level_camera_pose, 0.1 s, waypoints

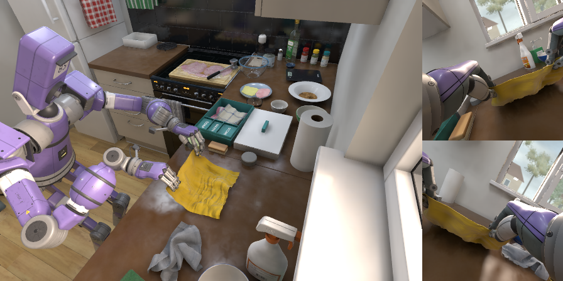R -154 662 532, 61 78 -9, 72 -61 -33, 0, tips 13 46 123, 22 50 125, 2 49 126, -12 47 122. L -85 663 684, 42 77 -48, -72 60 33, 0, tips 13 -44 124, 22 -50 125, 4 -49 125, -13 -47 122. Base. Camera 754, -3 66 75, 100 5 0
R462665383561578491572439467000t500500500i500500500m500500500r500500500 L479666421542577452428560533000t500500500i500500500m500500500r500500500 B500500500

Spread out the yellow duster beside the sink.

R455671386561579492573440466000t507534480i496476487m504487492 L472672424542577452427560533001t507464479i496523487m501513493r500499499
